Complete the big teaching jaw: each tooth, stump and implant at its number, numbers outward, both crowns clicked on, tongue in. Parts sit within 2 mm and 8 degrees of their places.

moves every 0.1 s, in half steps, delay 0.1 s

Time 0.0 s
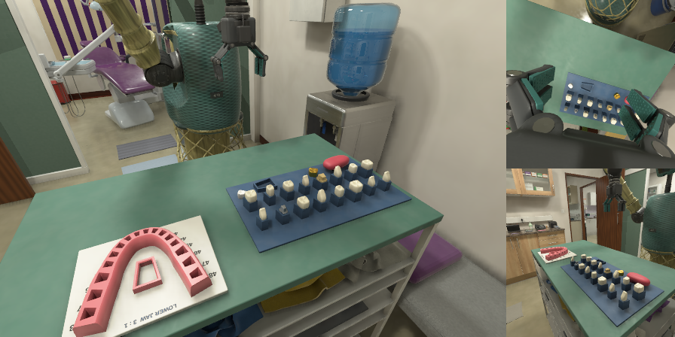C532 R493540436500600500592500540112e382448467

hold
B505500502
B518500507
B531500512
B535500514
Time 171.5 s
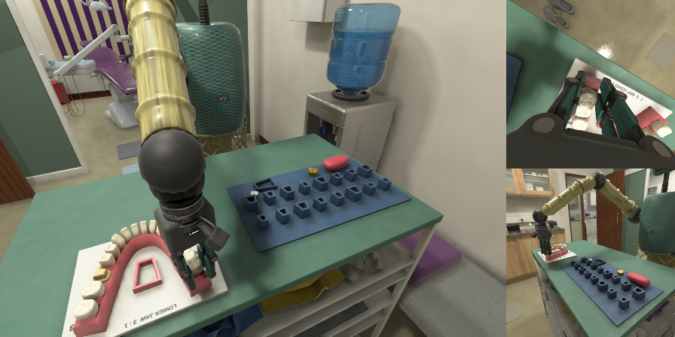C532 R474600321500600500419500442027e443487423

R499514502e495506494
R499510502
hold
hold
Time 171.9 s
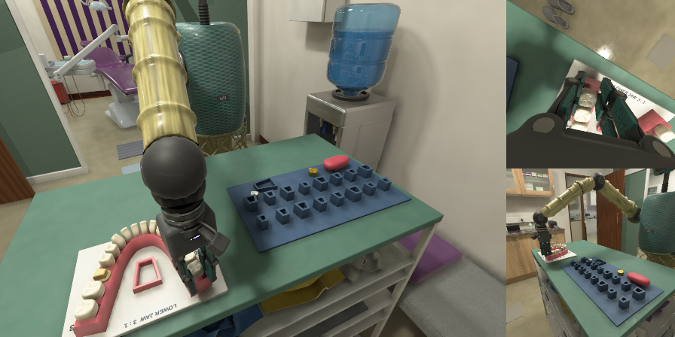C532 R475602321500600500419500442027e443488422

R500504503502500501510
R503500502500500500508
R503496502500500500500
R502488501
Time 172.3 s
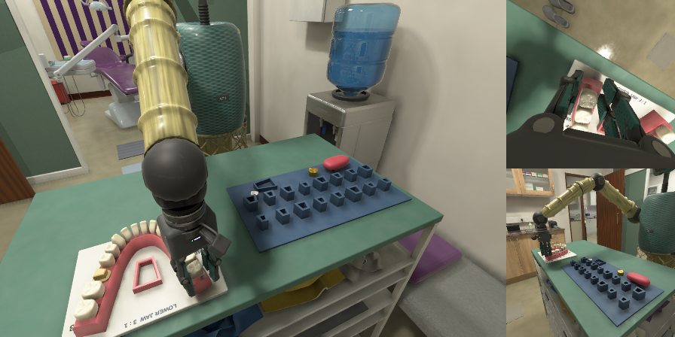C532 R475603321500600500419500442035e443488422

R500476500
R502462501500500500507
R510448514497496498500
R523446533493492495500
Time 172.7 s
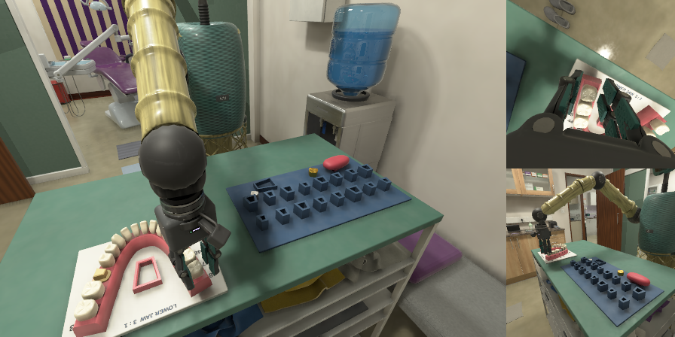C532 R476595322501600500419500441042e443484425

R543454557492488494500e522436555
R557470575490486493500e530434565
R565486585490484490500e519438563
R564494587490484490500e510444556
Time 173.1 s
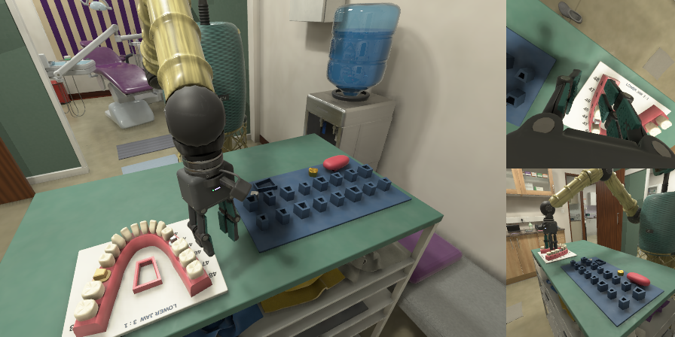C532 R487589337507599492426500433042e447470437

R561498587492484490500
R565498588492484490500
R567500586491484489500
R565500588491484489500
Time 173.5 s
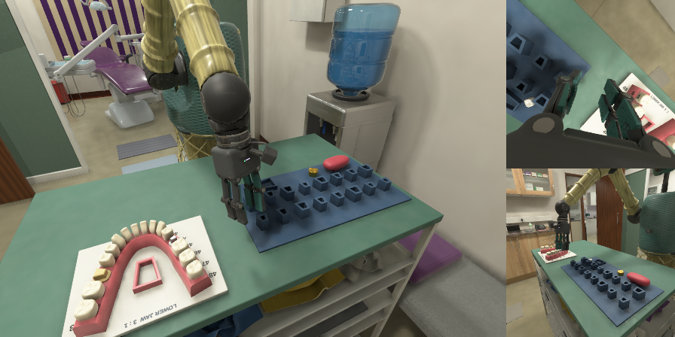C532 R501589355515598486434500425042e449460448

R564498587494482488500e490468532
R565498588494482488500e486472527
R565498588494484488500
R565498588494484488500
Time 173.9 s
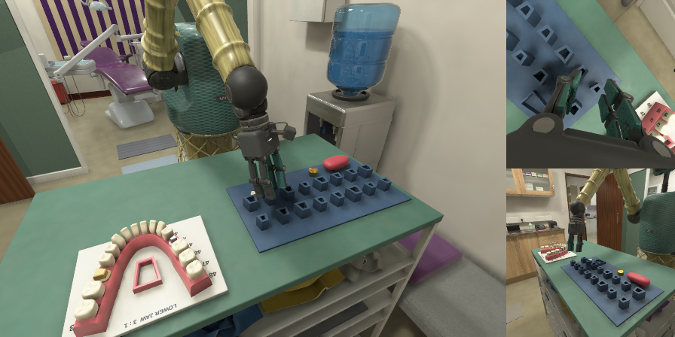C532 R515588374525595483444500417042e448453456

R565498588493484485500
R564500587495484487500
R564500587495484487500
R565498588495482487500
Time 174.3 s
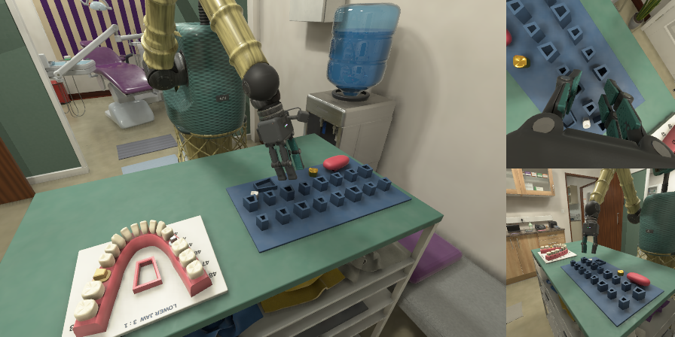C532 R527588390534592481453500412042e448451460

R567498589495482487500
R565500588496484485500
R564508587496484485500
R563516584498484486500
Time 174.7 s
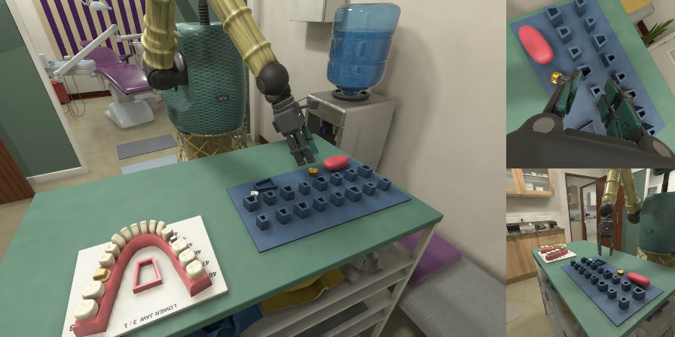C532 R541588409546587482464500407042e448449463

R554532572498484486500
R543546557498486489500
R523548531499490492500
R508540510501496496500
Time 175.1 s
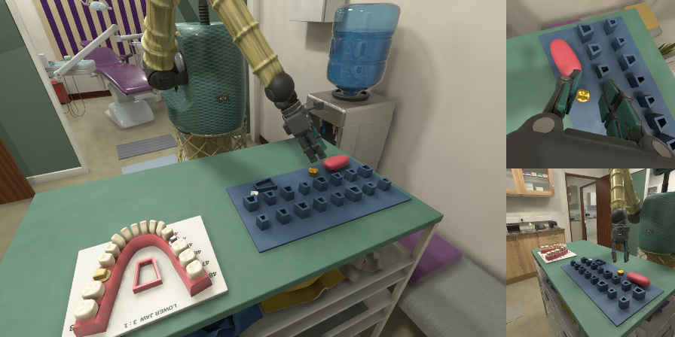C532 R552596423554583485474500403042e450453457

R499522502
hold
R500500500
hold
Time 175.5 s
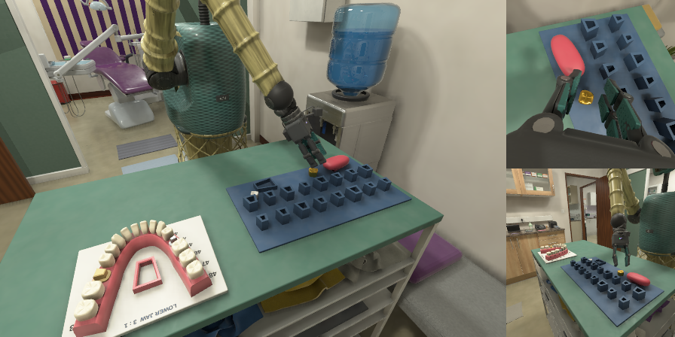C532 R552600424555582486475500403042e450457452

hold
hold
R497512500
R494526501
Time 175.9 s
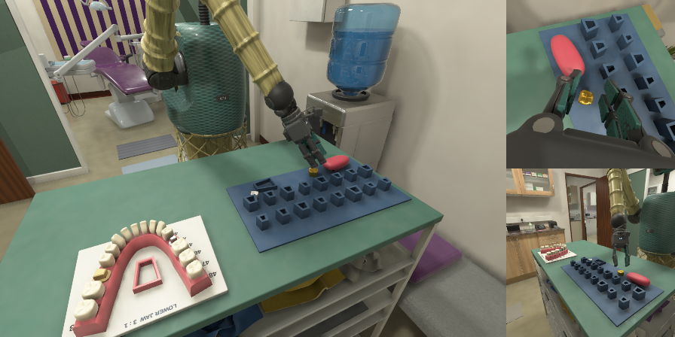C532 R552601424555582486475500403042e451458451

R496538499
R497540500
R499532502
R500518500
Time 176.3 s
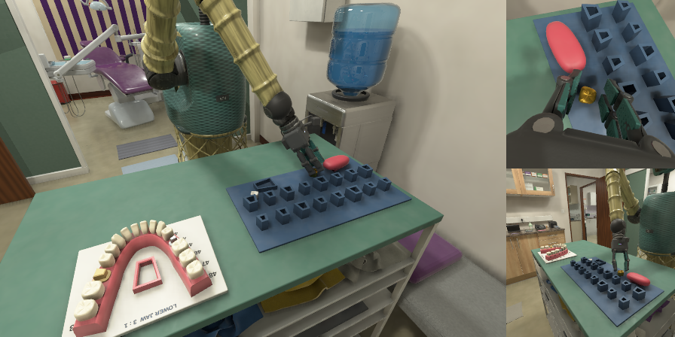C532 R551608423555582486475500403042e452463447

R500508500
hold
hold
R500500500500498500479
hold
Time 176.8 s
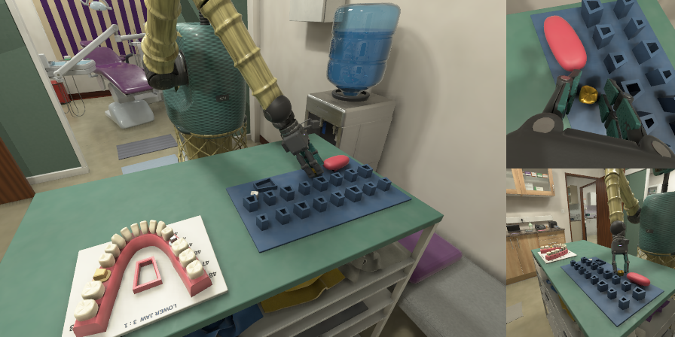C532 R551609423555582486475500403042e452464446

R500500500500500500500
hold
R500490503
R500472500500500500492
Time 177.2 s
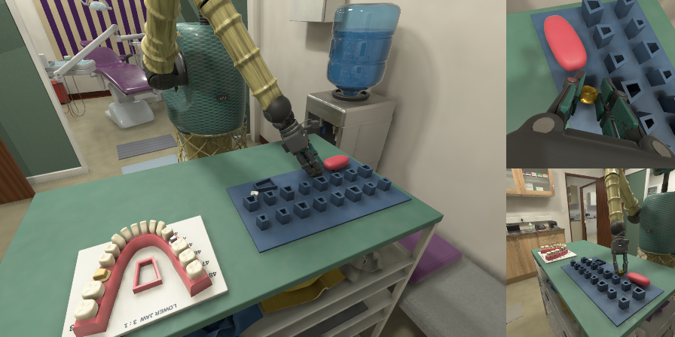C532 R551609423555582486475500403029e452464446

R498454499500498500500
R496442499500494500500
R483436486500486500500
R460436467500476500500e402488465
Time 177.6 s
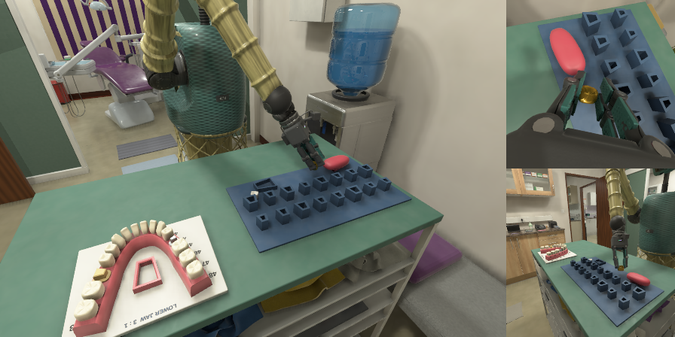C532 R551599423556582488479500402029e445457449

R439446447500468500500
R423462436502464501500
R418476432502464501500
R417484430500464500500
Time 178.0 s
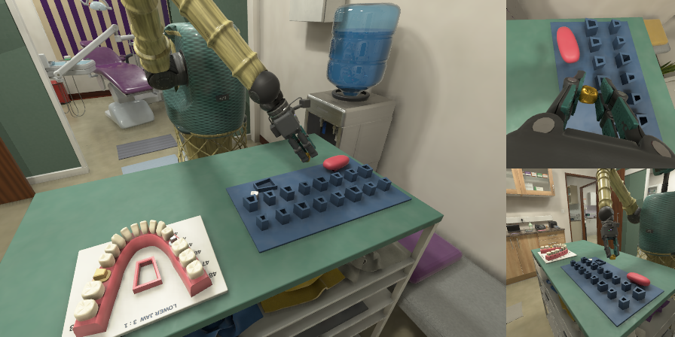C532 R537589412557582501502500400029e417461436

R416492431500464500500e374568433
R415498430502462501500
R415502430502462501500
R416502431500464500500
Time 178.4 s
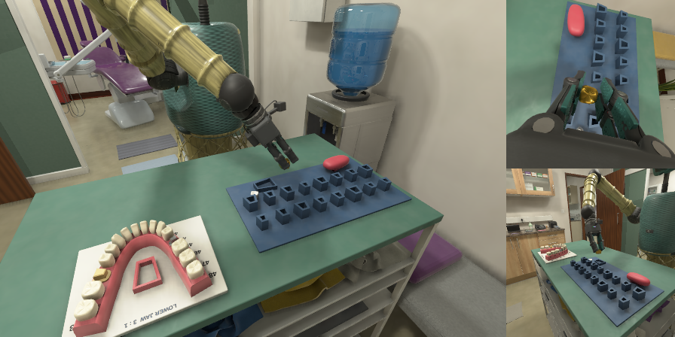C532 R519587398555582517529500404029e392475424

R416502431500464500500e427564465
R416502431502464501500e439562469
R415504430502464501500e451558475
R416504431499462502500e463552479
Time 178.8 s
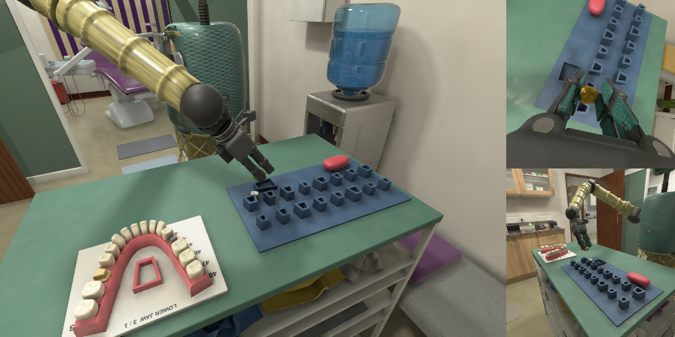C532 R503587385550582529551500414029e381485419

R416502431499462502500e472548480
R416500431500464500500e484542481
R416502431502464501500e493540483
R416502431500464503500e501538481
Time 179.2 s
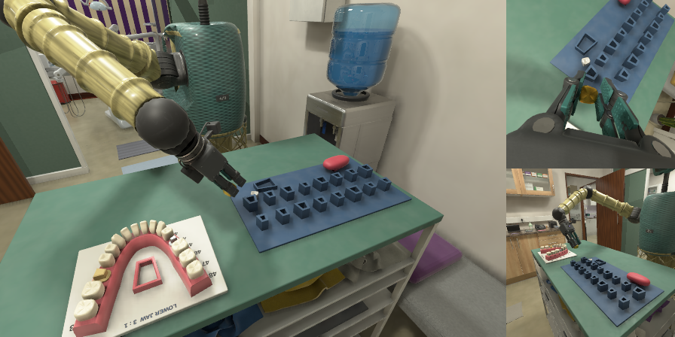C532 R483587369539581543574499433029e373498414

R416502431500462503500e507536483
R417502434499462502500e513534482
R418502432499462502500e520532482
R418502432500462503500e527532482
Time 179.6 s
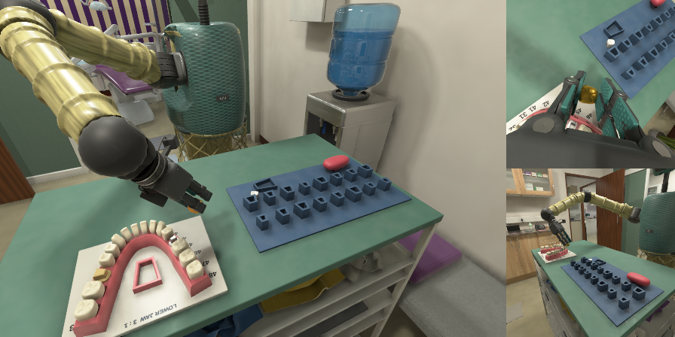C532 R467587356528582551588500452029e374504411

R418502432500464503500e530534482
R416502431499464502500e533532481
R415500433499462502500e538532480
R417502434500462503500e544538479
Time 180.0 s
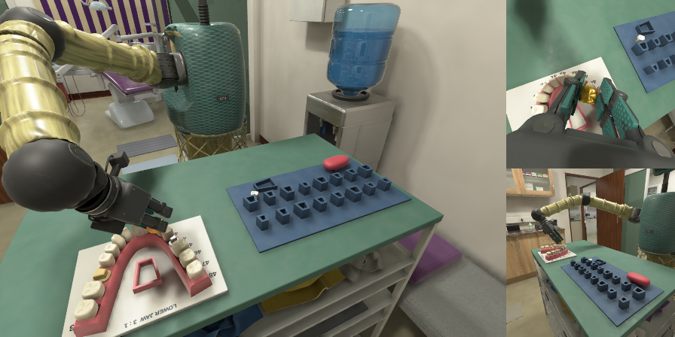C532 R446587339512582556598499481029e381512406

R421504435500462503500e548542480
R424508437499464502500e548544480
R443516452499472502500
R470528476499484502500
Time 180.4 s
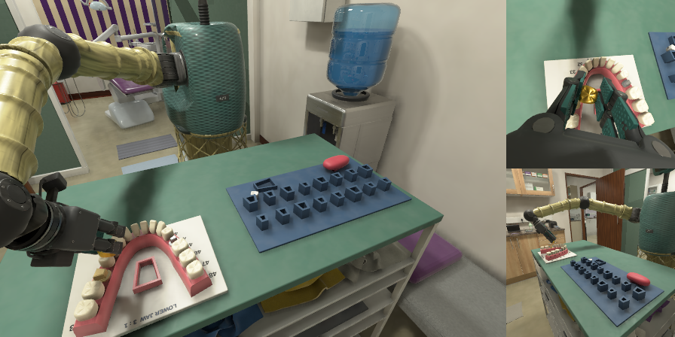C532 R429588325497582558600499506029e389521403

R493528493
hold
hold
hold
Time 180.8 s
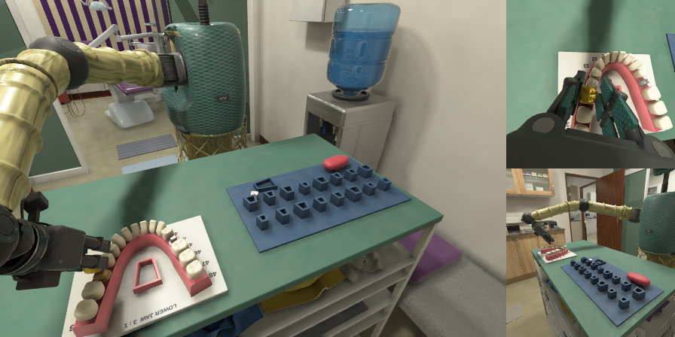C532 R427592323494582557599500511029e391523402

hold
R506504499500498500500
R508506499
R507510500
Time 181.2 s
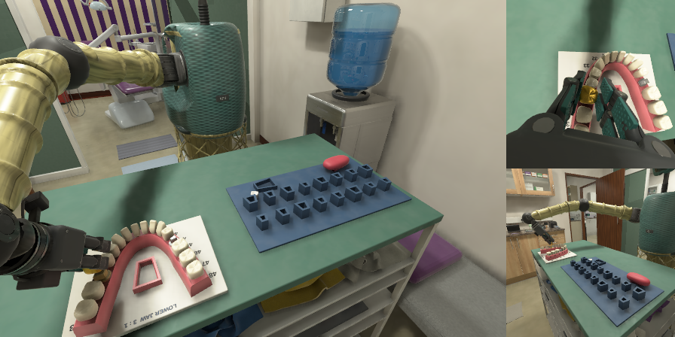C532 R427593323494582557599500512029e392524402

R503512502
R500512503
R502510501
R502512501
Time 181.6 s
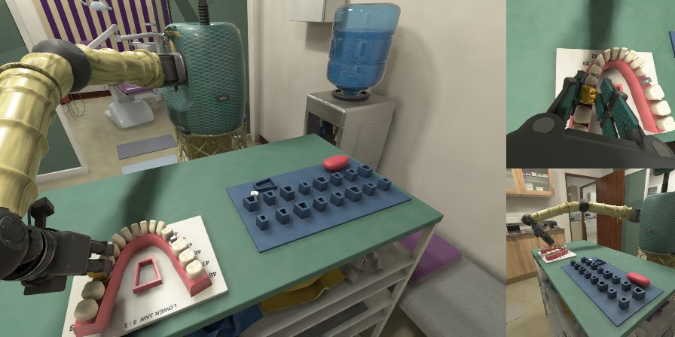C532 R427596323493582557599500512029e392525401

R502512501
R502510501
R502510501
R502510501
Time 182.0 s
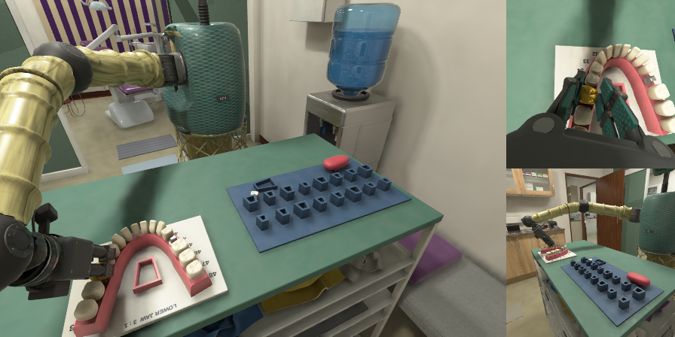C532 R428598323493582557599500512029e393527401

R502510501
R502512501
R502514501
hold
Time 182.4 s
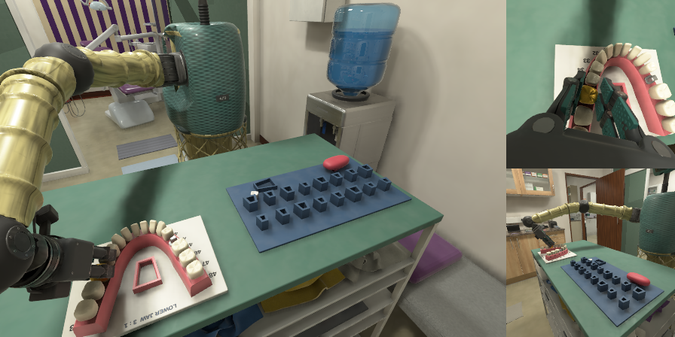C532 R428599323494582557599500512029e393527401

hold
R500506503500500500510
R500500503500500500508
R502496501
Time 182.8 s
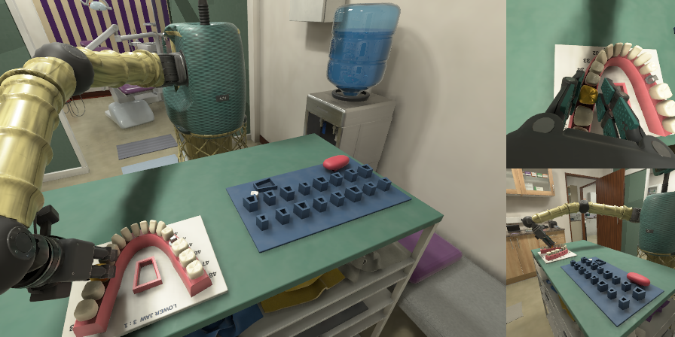C532 R428599323493582557599500512038e393527401

R502486501
R502474501
R502462501500498500492
R505456506500488500500
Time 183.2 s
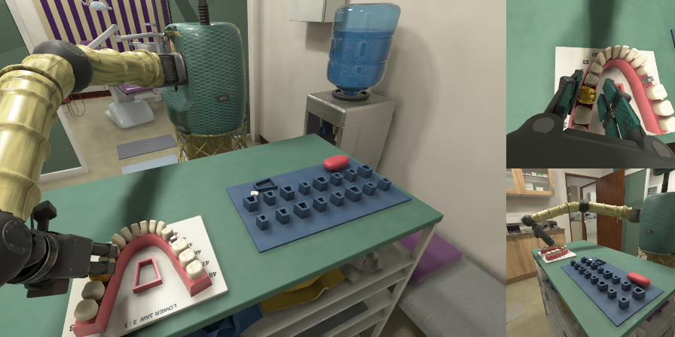C532 R428594323493582557599500512029e393524402

R511454512502478501500e505476506
R521462522502470501500
R528472530502466501500
R532482535502464501500e516454512
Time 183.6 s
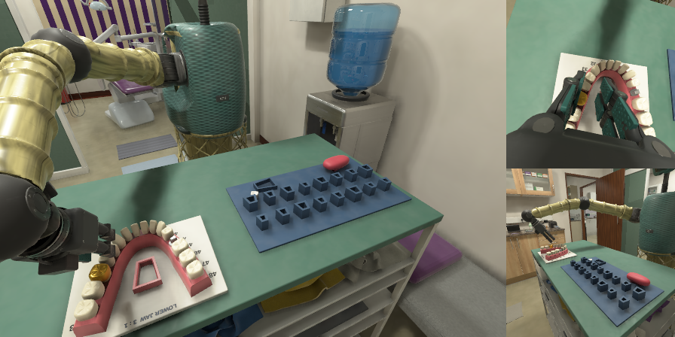C532 R431587327481581555595500532029e394518403

R535486534502462501500e524450514
R535490534502462501500e525454513
R535494534502464501500e524456514
R533496536502464501500e525454517
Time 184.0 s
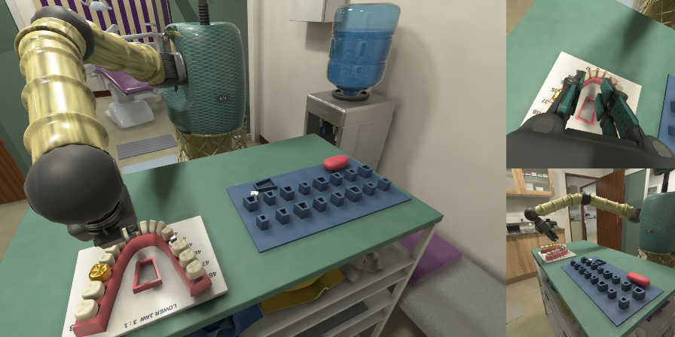C532 R438585335466581548582500557029e399507406

R533498536502464501500e523458516
R535498534502464501500
R536498535500464500500
R535498534500462500500
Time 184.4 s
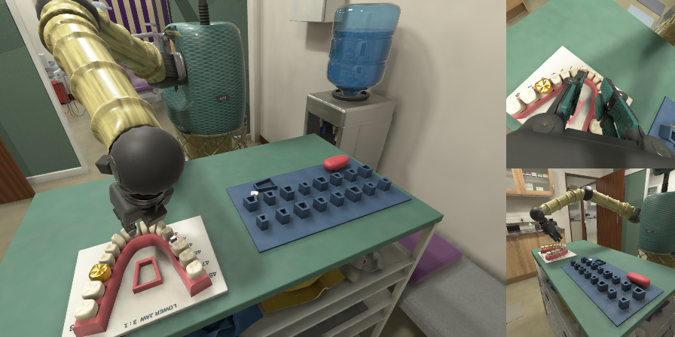C532 R446585342454580538564500577029e403499409

R535498534502462501500
R536498535502464501500
R536498535502464501500e508476513
R535498534500464500500e506478512
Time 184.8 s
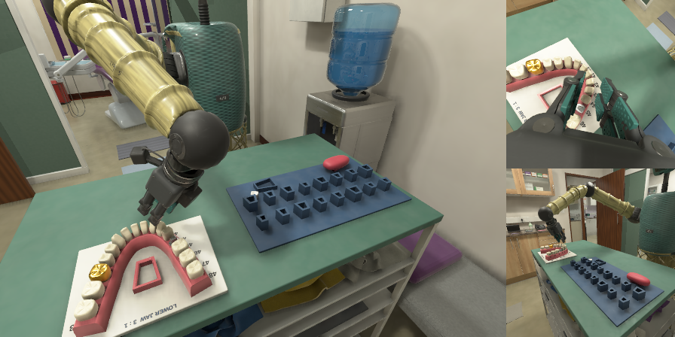C532 R453585349444579524540500592029e406493412

R532500535500464500500e508476513
R535498534502464501500e512476514
R536498535500464503500e512476514
R537500534499464502500e511478512
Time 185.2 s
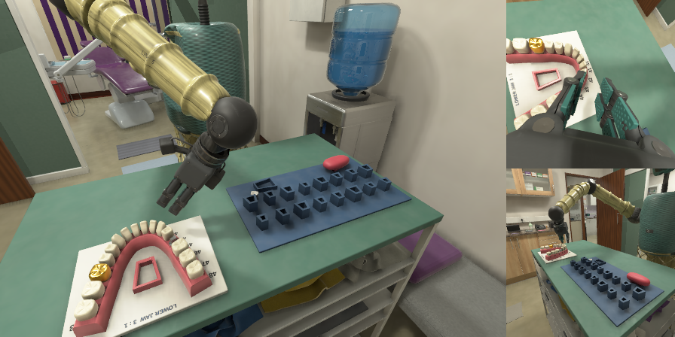C532 R459585356439579510516500599029e407489415

R535498534500464500500
R535498534502464501500
R536498535502464501500
R539500535500464500500e508480513
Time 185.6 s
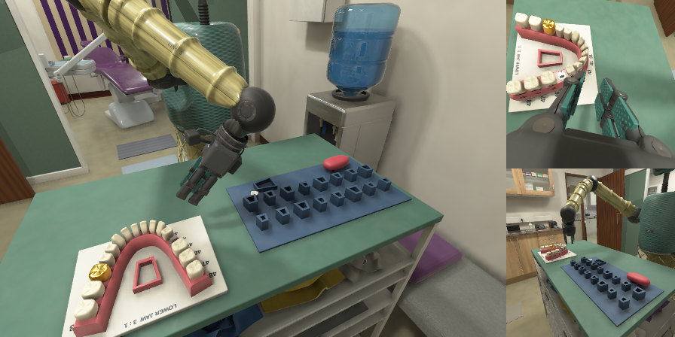C532 R468585364438578491486500599029e411483418

R536498535500462500500e504482512
R535500534499462502500e505482513
R535500534499464502500e508482513
R536498535500464500500e508482513
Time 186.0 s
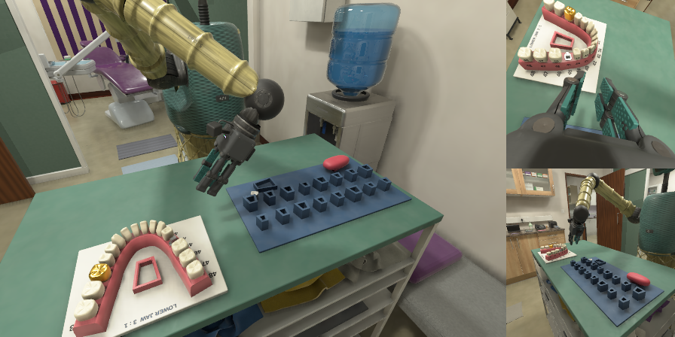C532 R475585370442578476462500592029e412480420

R536498535500464500500e505482513
R535500534499464502500e506484512
R535500534499464502500e505486511
R537502534500464500500
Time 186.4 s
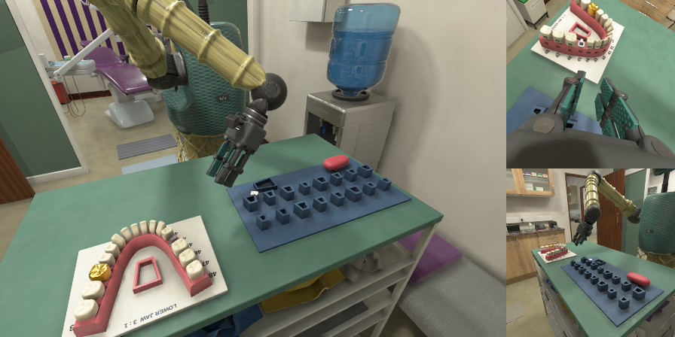C532 R482585378449577460438500579029e414476423

R536504535500464500500
R536506535500462500500
R536508535500462500500e502494504
R535510534500464500500e502498501
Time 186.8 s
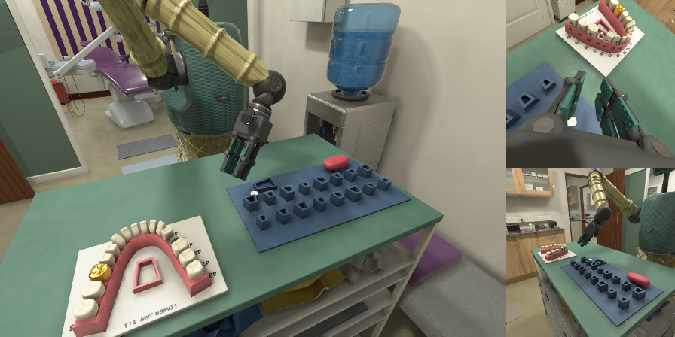C532 R491586386464576446417500556029e415473426

R534514531500464500500e503498502
R534518531499462502500e506500502
R531522532497462500500e506504499
R526532526498464499500e500508493
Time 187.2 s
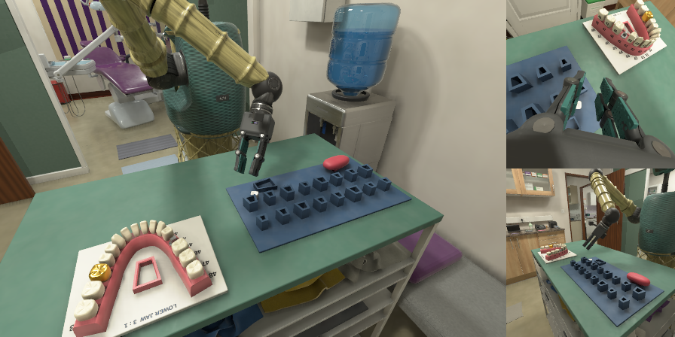C532 R499590393479575437405499531029e417472426

R521538519500466500500e498514489
R512540511500478500500
R504536505501490498500
R502522501
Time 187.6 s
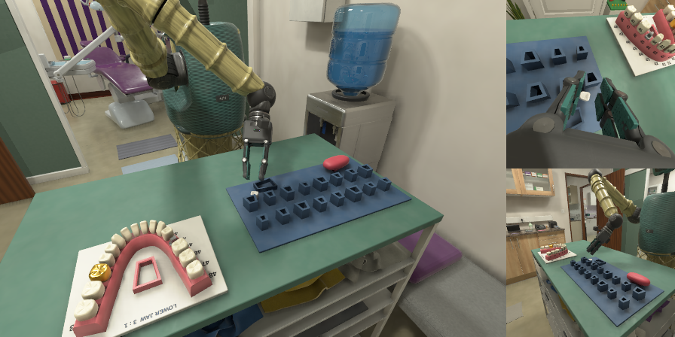C532 R501597395490575435401499515029e417475424

hold
hold
hold
R497510500
R497520500
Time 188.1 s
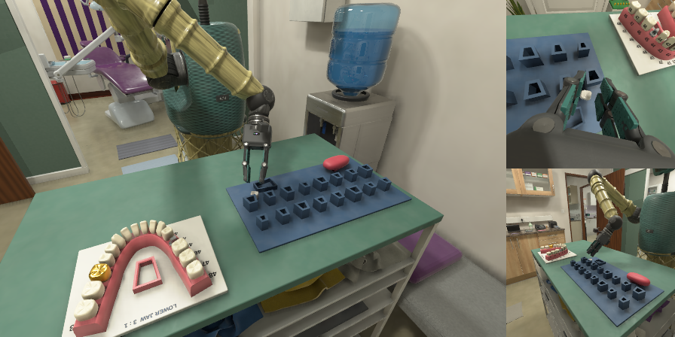C532 R502599395491575435401500514029e418476424

R500528500
R500530500e514520488
R500526497e511522488
R499520494e506516492
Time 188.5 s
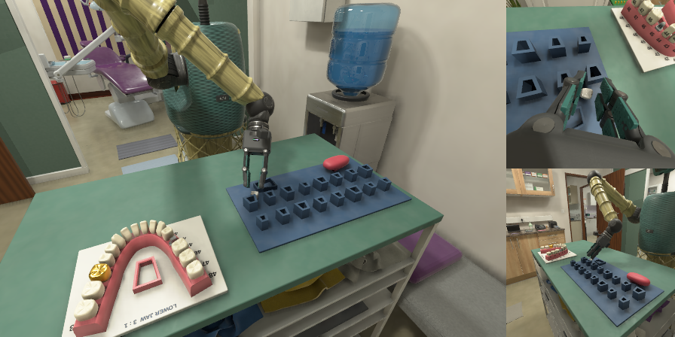C532 R501605395490575435401500514029e420480421

R497516493e505512493
R499510494e502508494
R501504496e502508497
R500502497
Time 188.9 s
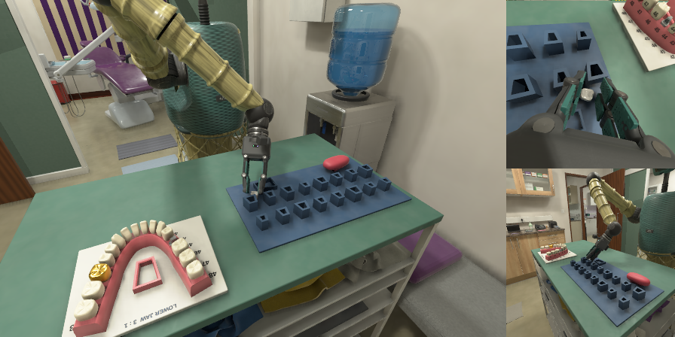C532 R501608394491575435401500514029e421482420

R498502499
R500500500
hold
R502500501500500500485
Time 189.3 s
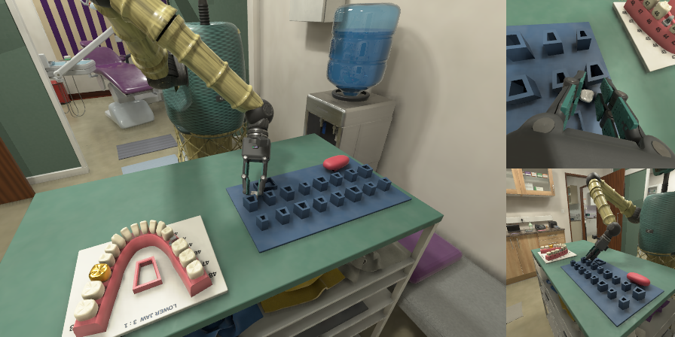C532 R501609393491575435401500514029e421482420

R500500500
hold
hold
R500496500
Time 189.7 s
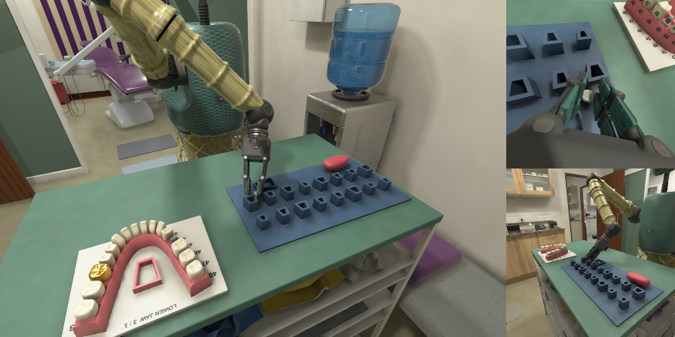C532 R501609393491576435401500514022e421482420

R500480500
R499464502500502500500
R499452502500506500500e487474515
R498448499500512500500e490476515
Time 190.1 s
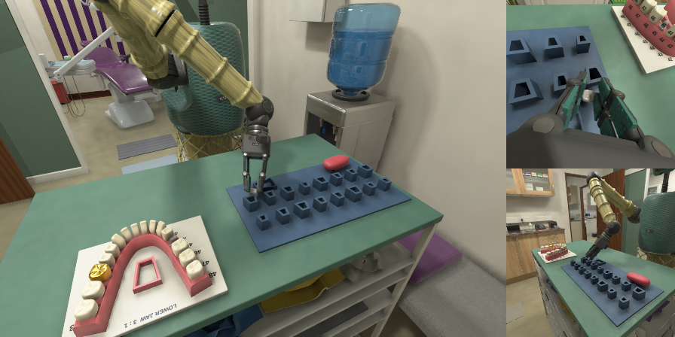C532 R501603393490576435401500515022e419478422

R492452490499524502500e498480513
R487462484499534502500
R482470477500538500500
R478474475500538500500
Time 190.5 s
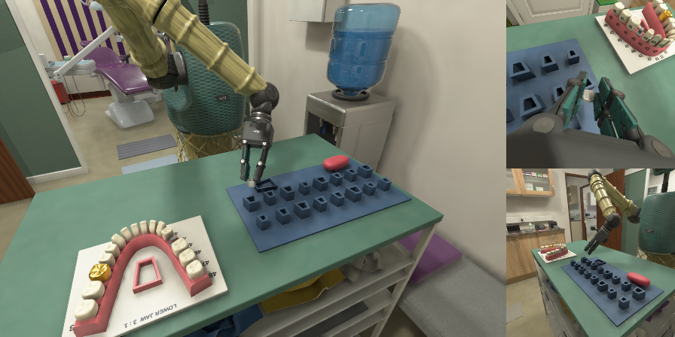C532 R499595392480575437405500531022e418475424

R475478473500538500500e503502500
R475480470499538502500e502506497
R473484469499538502500e503508495
R473486469499538502500
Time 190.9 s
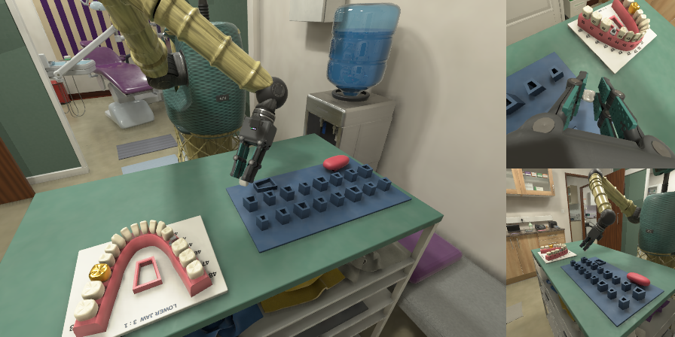C532 R494590386463576446417500556022e419475424

R473488469500538500500
R471492468500538500500
R471494468499538502500e501516488
R473494469499538502500
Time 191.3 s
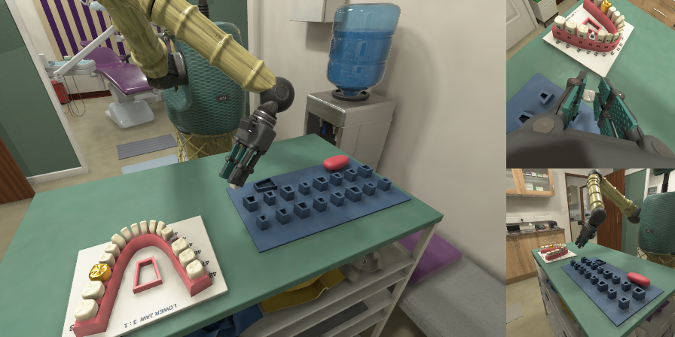C532 R487587378448576460439500579022e420478423

R471494468500538500500
R471494468500538500500
R471498468499538502500e500522486
R473500469499536502500e499524484
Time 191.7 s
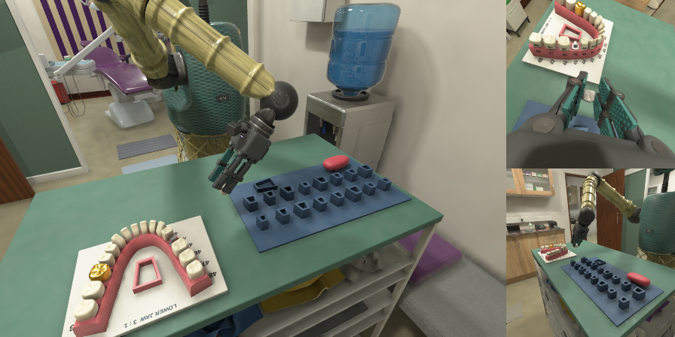C532 R481586371439576477464500593022e420482420

R471500468500536500500e499524484
R470498469500538500500e498524486
R472500470499538502500e498524486
R473500469499538502500
